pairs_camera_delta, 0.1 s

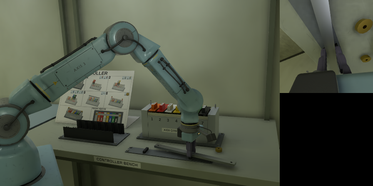R 183 219 1038, 5 97 24, 57 -22 79, 21. Camera 482, -5 -97 -23

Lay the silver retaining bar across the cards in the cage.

position x=+0 y=-10 z=-2 grip=-21
